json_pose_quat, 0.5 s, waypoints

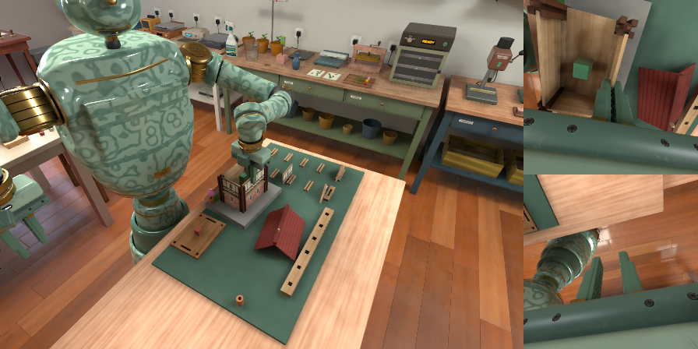R 374 -360 277, -1 0 -100, 24 -97 0, 24. L 403 165 133, -1 2 -100, 99 15 -1, 3. Base. Camera 894 -297 710, -53 55 -64, 72 70 1
{"right": {"position": [0.374, -0.360, 0.277], "rotation": [0.001, -0.992, -0.122, 0.005], "gripper": 0.024}, "left": {"position": [0.403, 0.165, 0.133], "rotation": [0.011, -0.651, -0.759, -0.004], "gripper": 0.003}, "base": [0.000, 0.000, 0.000]}

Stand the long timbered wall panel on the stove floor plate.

{"left": {"position": [0.404, 0.165, 0.128], "gripper": 0.019}}
